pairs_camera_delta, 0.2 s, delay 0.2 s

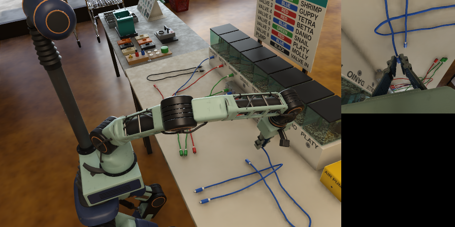R 352 117 1091, -3 53 85, -91 32 -24, 13. Base. Camera 929, -10 -77 -63

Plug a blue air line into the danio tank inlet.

position x=-3 y=-18 z=-14 rotation rx=+0.0 ry=-0.2 rz=+0.1 grip=-13 | base forward=+0 left=+0 turn_left=+0.0
